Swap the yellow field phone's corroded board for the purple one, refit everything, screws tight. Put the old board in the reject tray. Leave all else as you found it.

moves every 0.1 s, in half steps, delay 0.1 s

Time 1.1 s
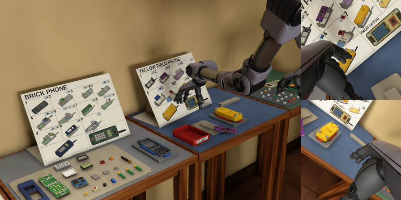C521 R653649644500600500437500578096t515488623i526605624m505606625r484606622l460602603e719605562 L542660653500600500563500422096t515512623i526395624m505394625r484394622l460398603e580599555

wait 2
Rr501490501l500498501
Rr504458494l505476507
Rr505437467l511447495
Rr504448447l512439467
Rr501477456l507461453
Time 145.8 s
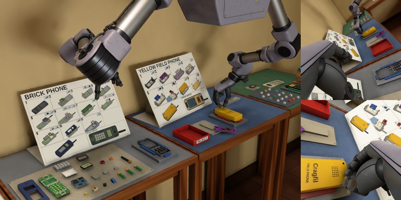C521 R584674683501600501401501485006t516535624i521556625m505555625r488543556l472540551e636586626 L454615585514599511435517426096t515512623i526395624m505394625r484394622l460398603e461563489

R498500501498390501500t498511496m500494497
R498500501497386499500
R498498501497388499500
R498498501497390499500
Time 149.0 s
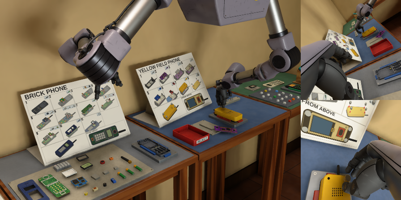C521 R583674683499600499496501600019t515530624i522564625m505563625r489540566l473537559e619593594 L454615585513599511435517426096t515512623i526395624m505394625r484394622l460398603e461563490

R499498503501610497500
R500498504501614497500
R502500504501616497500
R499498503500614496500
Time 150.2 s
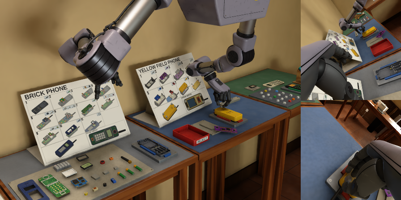C521 R584674684500600500580500441019t515530624i522564625m505563625r489540566l473537559e590595629 L454615585514598511435517426096t515512623i526395624m505394625r484394622l460398603e461563490

hold
Rt500503500i500498500m500498500
R502502499t500505500i500496500m500496500
R502504499m500496500
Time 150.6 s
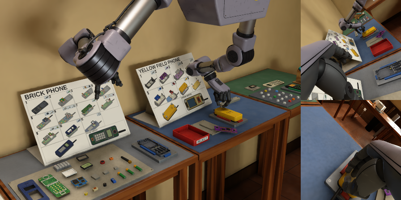C521 R584674684500600500580500441015t515532624i522562625m505561625r489540566l473537559e590595629 L454615585514599511435517426096t515512623i526395624m505394625r484394622l460398603e461563490

Rt500504500i500496500m500495500
R499502498500498500500t500499500i500496500m500495500
R499502498500496500500i500496500m500495500
R499502498500492500500i500495500m500501500
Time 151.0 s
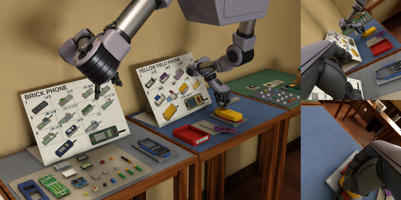C521 R584674684500600500581500441010t515533625i521558625m505557625r489540566l473537559e590595629 L454615585514599511435517426096t515512623i526395624m505394625r484394622l460398603e461563490

R500500500500488500500i500495500
R500500500500482500500t501505499i500499499m500498499
R500500500500474500500t501509498i500497498m500494498r500501498l500500498
R500500500500456500500t501508498i500498498r500500497
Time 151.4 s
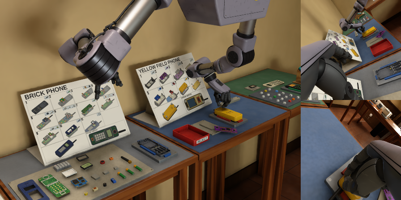C521 R584674683500600499587500451009t515533624i521556625m505557625r489540566l473537559e589596627 L454615585514598511435517426096t515512623i526395624m505394625r484394622l460398603e461563490

R500500500500424500500t501508498i500497499l500500497
R500500500500400500500t500509498i500496499r500500497
R500500500503392501500t500510497i500495498m500495498r500500497l500500498
R500500500503390501500t499511497i500494498l500500498
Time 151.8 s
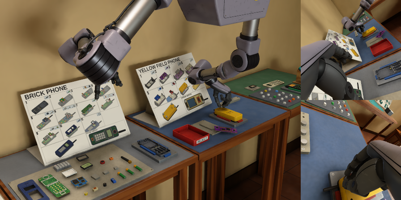C521 R584674684500600499600500509006t516534624i521556625m505555625r489540562l473537556e591597616 L454615585514599511435517426096t515512623i526395624m505394625r484394622l460398603e461563490

R500500500502388499500t500512496m500494497r500500497l500500498
R500500500500388500500t500513496l500501498
R500500500501390502500r500501497l500501498
R500498500501388502500t499512496m500494497l500501498
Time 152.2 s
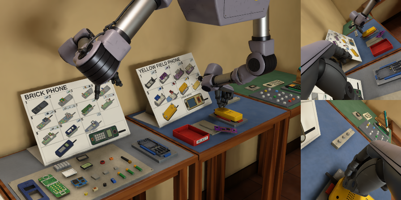C521 R583674684501600499560501580006t516535624i521556625m505555625r489540559l473538554e604597599 L454615585514598511435517426096t515512623i526395624m505394625r484394622l460398603e461563490

R500498500501390502500r500501498l500501498
R501500502502394504500
R503498501502402504500
R503498501501410502500r500502499l500501499
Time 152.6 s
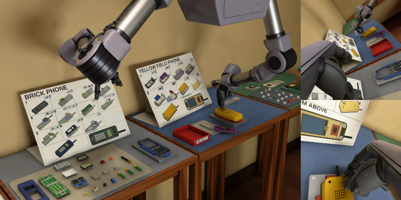C521 R583674683501600500476501597005t515535624i521556625m505555625r488541556l472539551e624592595 L454615585514598511435517426096t515512623i526395624m505394625r484394622l460398603e461563490

R501498502499414503500
R501498502499418503500
R501498502498418501500
R501498502498412501500
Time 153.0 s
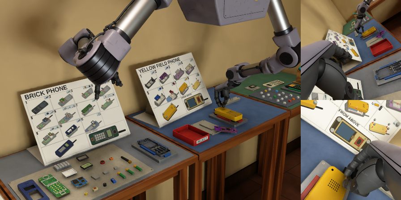C521 R583674683501600500424501565005t515535624i521555625m505555625r488543556l472540551e636588606 L454615585514598511435517426096t515512623i526395624m505394625r484394622l460398603e461563490

R501498502499404503500
R501498502499398503500
R499498503498392501500
R499498503496390502500
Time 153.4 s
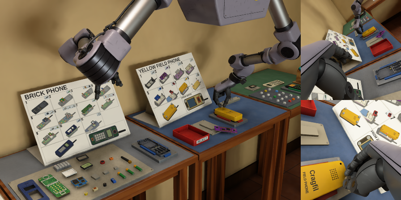C521 R584674683501600501400501505005t515535624i521556625m505555625r488543556l472540551e639586619 L454615585514598511435517426096t515512623i526395624m505394625r484394622l460398603e461563490

R499498503496390502500
R499498503498388501500
R499498503497388499500
R499498503497390499500
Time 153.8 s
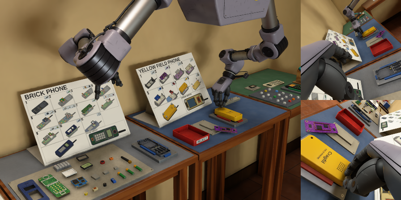C521 R584674683500600501429501430005t515535624i521556625m505555625r488543556l472540551e626588634 L454615585513599511435517426096t515512623i526395624m505394625r484394622l460398603e461563490

R498498501497388499500t498512496m500493497
R498498501497390499500
R496500502498390496500
R498496501498422496500
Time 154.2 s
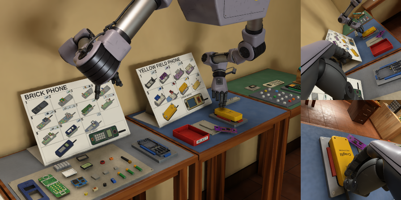C521 R584674683499600500514500401006t514535624i521556625m505556625r488543556l472540551e600592640 L454615585513599511435517426096t515512623i526395624m505394625r484394622l460398603e461563490

R497492499499466498500
hold
Rt500509497i500497499m500493497
Rt500508498
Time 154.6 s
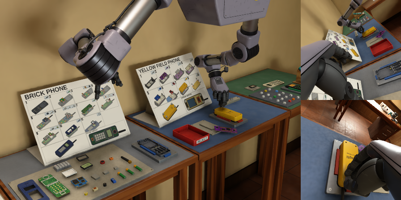C521 R584673683499600500529500404006t514535624i521555625m505556625r488543556l472540551e597593638 L454615585514599511435517426096t515512623i526395624m505394625r484394622l460398603e461563490

R500498500
Ri500498499
Rt500509497m500494497
hold
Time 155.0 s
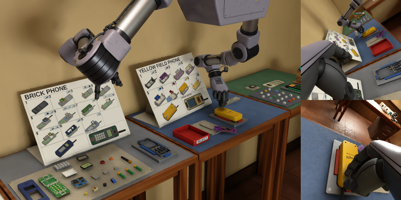C521 R584673683500600500528500404006t514535624i521556625m505556625r488543556l472540551e597593638 L454615585514599511435517426096t515512623i526395624m505394625r484394622l460398603e461563490

hold
R501488502500504500500
R503478507500516500500
R515484524500550500500
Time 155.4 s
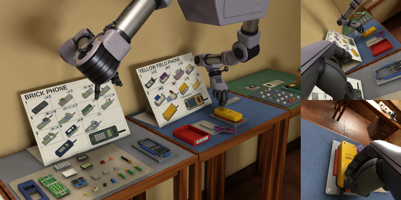C521 R584671684500600500523500403006t514535624i521556625m505556625r488543556l472540551e599593639 L454615585514599511435517426096t515512623i526395624m505394625r484394622l460398603e461563490

R526494541500584500500
R533498551500606500500t501510497i500497499m500492496
R531500552500614500500t501511497i500496499
R532502554500618500500t501513496m500491496
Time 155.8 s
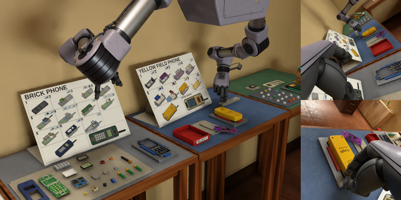C521 R589670692501600500463501407006t514535624i521556625m505556625r488543556l472540551e610588646 L454615585514598511435517426096t515512623i526395624m505394625r484394622l460398603e461563490

R532502554501618502500
R534502553501616502500t501512496
R534502553501616502500i500495498m500491495
R532500554503616501500
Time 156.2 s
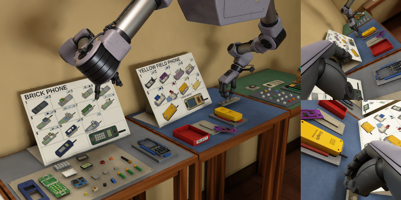C521 R596671704501600499405501469006t514535624i521556625m505556625r488543556l472540551e628582648 L454615585514598511435517426096t515512623i526395624m505394625r484394622l460398603e461563489

R531502552503614501500
R529502547503606501500
R527502543503594501500
R524502542504588500500
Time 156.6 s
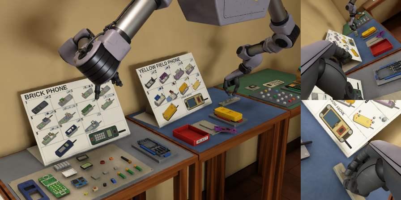C521 R602671714501600498412502548005t515535624i521555625m505555625r488543556l472540551e640579640 L454615585514598511435517426096t515512623i526395624m505394625r484394622l460398603e461563490

R521500539504584500500
R519500535503580501500
R520502537502580499500
R521502539504584498500
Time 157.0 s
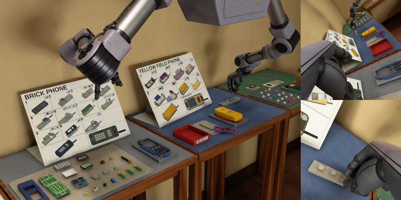C521 R608671724499600498464502593005t515535624i521555625m505555625r488543556l472540551e635585633 L454615585514599511435517426096t515512623i526395624m505394625r484394622l460398603e461563490

R520502537504582498500
R519514535502574499500
R516526532501564497500i500497499
R509528520501542497500
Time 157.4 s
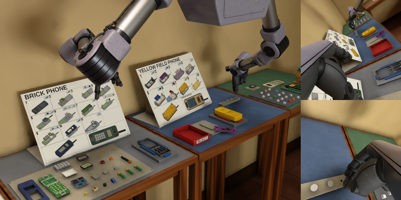C521 R612674731499600499518501598005t515535624i521556625m505555625r488543556l472540551e623589636 L454615585513599511435517426096t515512623i526395624m505394625r484394622l460398603e461563489

R502522506501518497500
Rt499509497m500493497
Rt499508497i500498499
R500502500
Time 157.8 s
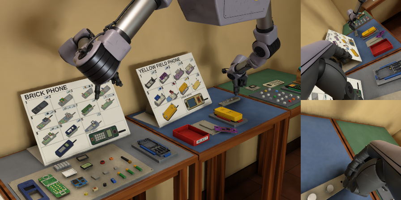C521 R612677732500600499526500597006t515535624i521556625m505555625r488543556l472540551e619589638 L454615585514599511435517426096t515512623i526395624m505394625r484394622l460398603e461563489

hold
R500500500
R500502500
R500508500
R497510499
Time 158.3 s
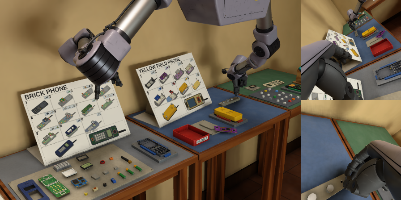C521 R613677732500600499526500597006t514535624i521556625m505555625r488543556l472540551e618590639 L454615585514598511435517426096t515512623i526395624m505394625r484394622l460398603e461563490

R497510499
R498510501
R500510500
R500510500
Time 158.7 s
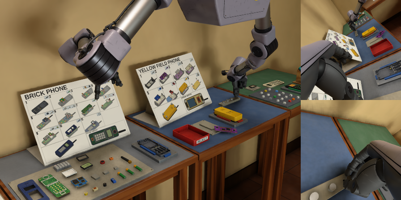C521 R612679732500600499526500597006t514535624i521556625m505555625r488543556l472540551e617590639 L454615585514599511435517426096t515512623i526395624m505394625r484394622l460398603e461563490

R499512498
hold
R501498497t500511497i500497500m500492496
hold
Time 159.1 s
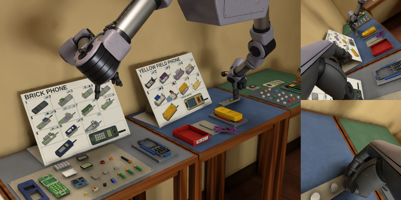C521 R612681732500600500526500597006t514534624i521556624m505555625r488543556l472540551e615590640 L454615585514598511435517426096t515512623i526395624m505394625r484394622l460398603e461563490

Ri500497499
hold
hold
hold
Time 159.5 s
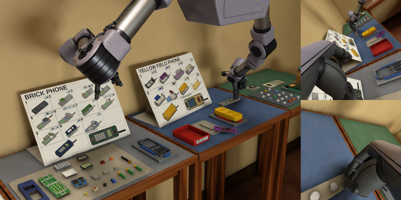C521 R612681732500600499526500597006t514535624i521556625m505555625r488543556l472540551e616590640 L454615585514598511435517426096t515512623i526395624m505394625r484394622l460398603e461563490

R498500501t500509497i500498499m500493496
R496502502503502501500
Rm500493497
R500502500
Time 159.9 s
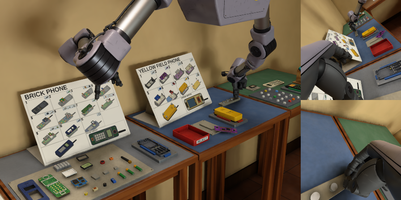C521 R612681732500600500527500596006t515535624i521556625m505555624r488543556l472540551e615590640 L454615585514598511435517426096t515512623i526395624m505394625r484394622l460398603e461563490

R503502501
R502502499
R501502497
hold
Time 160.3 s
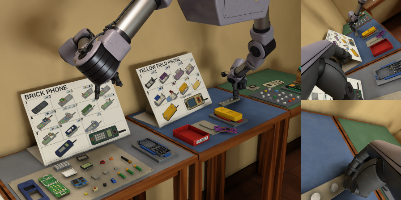C521 R612681732500600501527499596006t515535624i521556625m505555625r488543556l472540551e615590640 L454615585514599511435517426096t515512623i526395624m505394625r484394622l460398603e461563490

R499502498
hold
R497502499
R496502500
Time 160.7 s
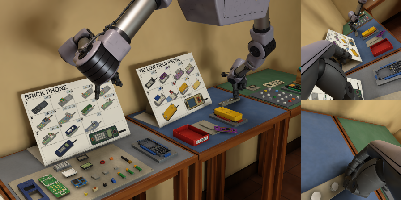C521 R612681732500600501527499596006t515535624i521556625m505555625r488543556l472540551e615590640 L454615585514599511435517426096t515512623i526395624m505394625r484394622l460398603e461563490

R498502501
R501502502
R500502500
R500502500
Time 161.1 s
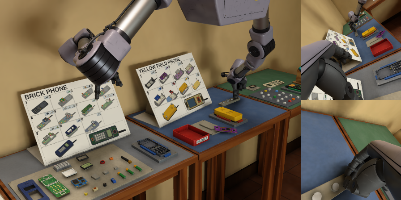C521 R612682732500600501527499596006t515535624i521556625m505555625r488543556l472540551e614590640 L454615585514599511435517426096t515512623i526395624m505394625r484394622l460398603e461563490

R502502499
hold
hold
R500500500500502500500t500504499i500499500m500496498
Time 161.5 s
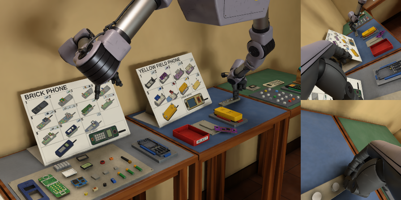C521 R612682732500600501527500596006t515535624i521556625m505555625r488543556l472540551e614590640 L454615585514599511435517426096t515512623i526395624m505394625r484394622l460398603e461563490

R500500500500506500500t499500500i500499500m500499500
R500500500500508500500t500499500i500501500m500501500
R499500498500508500500
R499500498500506500500t500499500i500502500m500501500
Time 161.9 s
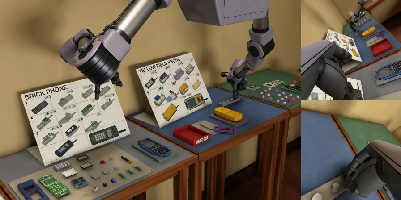C521 R612682732500600501531500595009t515533624i521557625m505557625r488543556l472540551e613590641 L454615585514599511435517426096t515512623i526395624m505394625r484394622l460398603e461563490

R500500500500506500500m500501500
R500498500500506500500t500495500i501506500m500505500
R500498500500508500500t500490500i501509500m500513499r500498504l500499504
R500498500500508500500t500488500i501512500m500514500r500499505
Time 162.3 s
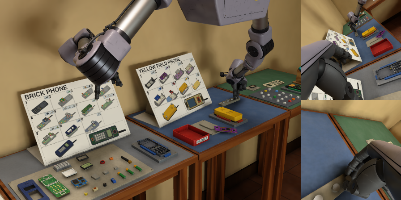C521 R612682732500600501535500594012t514532624i522559625m505558625r488543556l472540551e613590641 L454615585514599511435517426096t515512623i526395624m505394625r484394622l460398603e461563490

R499494503t500488500i501513500m500513500r500499505l500499504
R501474502500496500500t500489500i501512500m500511500r500499506l500499505
R500454496499488498500t501489500i501512500m500511500
R491448469t501488500i501511500m500511500r500499504l500499504
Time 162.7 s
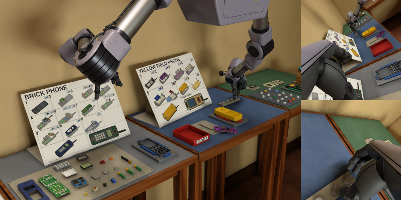C521 R611679732499600501537500593042t514518624i523575625m505575625r488541562l473539556e615590640 L454615585513599511435517426096t515512623i526395624m505394625r484394622l460398603e461563490

R477456442500500500500t500488500i501511500m500511500r500499502
R472476419500512500500t500493500
R468492409498522501500
R465500404498528501500
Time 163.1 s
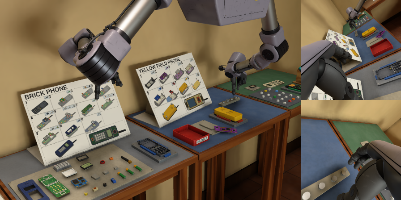C521 R607670719500600501539499592070t515504624i524588625m505589625r489540566l473538560e625592623 L454615585514598511435517426096t515512623i526395624m505394625r484394622l460398603e461563490

R466502406500528500500
R465502404500528500500
R465502404498528501500
R464502406498526501500
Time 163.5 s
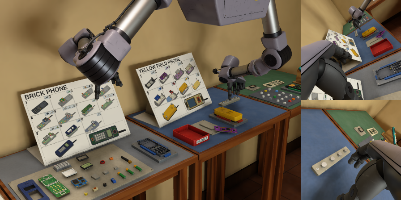C521 R601670700500600501555499583070t515504624i524589625m505589625r489540566l473538560e622594610 L454615585514599511435517426096t515512623i526395624m505394625r484394622l460398603e461563490

R466502406500528500500
R466502406500528500500
R467502412498526501500
R475506430498520501500
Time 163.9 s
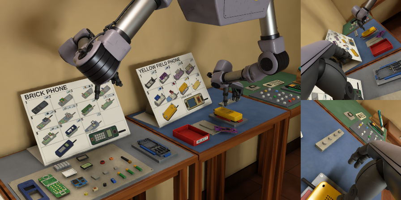C521 R593670678500600500573500568070t515504624i524589625m505589625r489540566l473538560e611595591 L454615585514599511435517426096t515512623i526395624m505394625r484394622l460398603e461563490

R483508455500512500500
R493504479
R497502493500502500500
hold
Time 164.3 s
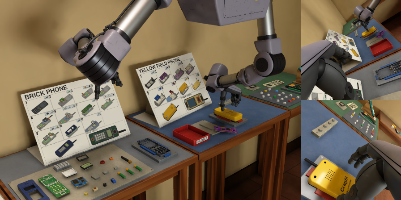C521 R589671669500600500578500562070t515504624i524589625m505589625r489540566l473538560e607594586 L454615585514599511435517426096t515512623i526395624m505394625r484394622l460398603e461563490

R500500500
R500502500
R500514500498498501500
R498526501
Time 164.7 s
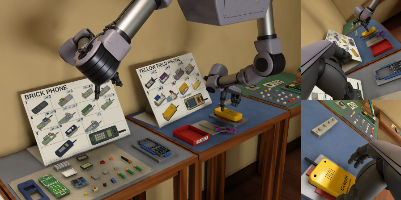C521 R589671669500600500578500562070t515504624i524589625m505589625r489540566l473538560e607594586 L454615585514599511435517426096t515512623i526395624m505394625r484394622l460398603e461563490

R500530500
R500528500500498500500
R500520500
R498512501
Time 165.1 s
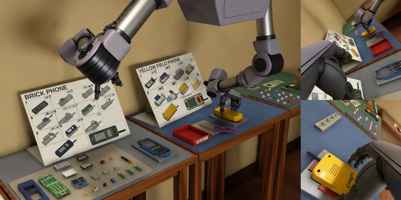C521 R589678669500600499577500563070t515504624i524589625m505589625r489540566l473538560e606595589 L454615585514599511435517426096t515512623i526395624m505394625r484394622l460398603e461563490

hold
hold
R502500499
hold
Rt500504500i500497500m500498500
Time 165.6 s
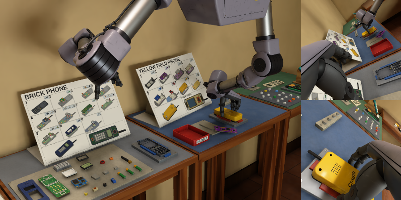C521 R589679669500600499578500563070t515504624i524589625m505589625r489540566l473538560e606595589 L454615585514599511435517426096t515512623i526395624m505394625r484394622l460398603e461563490

Rt500507500i499493500m500495500
Rt500507500
Rt500506500i499494500m500495500
Rt500505500i499494500m500495500
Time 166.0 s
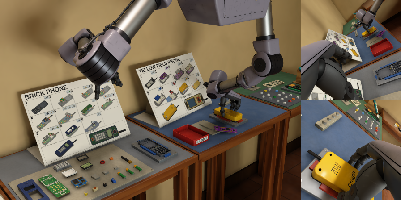C521 R589679669500600499578500563059t515510624i524583625m505585625r489540566l473538560e606595589 L454615585514599511435517426096t515512623i526395624m505394625r484394622l460398603e461563490

Rt500499500i500499500m500495500
Rt500499500m500495500
Rt500503500i500499500m500499500
Rt500510500i500496500m500498500r500500499l500500499
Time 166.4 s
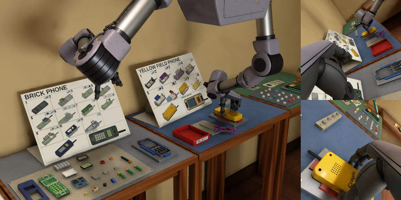C521 R589679669500600499578500563056t515510624i524581625m505580625r489540566l473538560e606595589 L454615585514598511435517426096t515512623i526395624m505394625r484394622l460398603e461563490

Rt501516499i499493500m500496499r500500497l500500497
Rt501516499i499492500m500494499
Ri499491499m500493498r500500497
Rt501515498r500500497l500500498
R500494500m500493499l500500498
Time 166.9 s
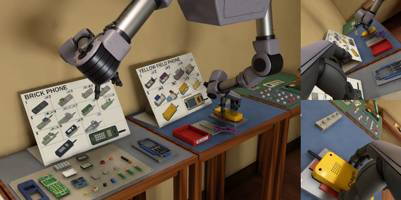C521 R589679669500600500578500563053t515512625i524580625m505581625r489540562l473538557e606595589 L454615585514599511435517426096t515512623i526395624m505394625r484394622l460398603e461563490

R500486500r500500497l500500498
R500482500r500501497l500500498
R500482500
R498474501r500501498l500501498
